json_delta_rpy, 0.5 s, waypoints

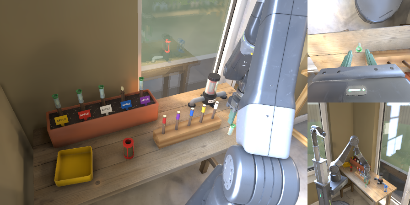R 228 -377 88, 0 0 -100, 40 92 0, 40. Base. Camera 64 338 684, 51 -59 -63, -73 -68 4

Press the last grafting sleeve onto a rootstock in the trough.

{"arm": {"position": {"x": 1.0, "y": 1.5, "z": -31.1}, "grip": 0.29}, "base": {"forward": -0.2, "left": 0.0, "turn_left": 0.0}}
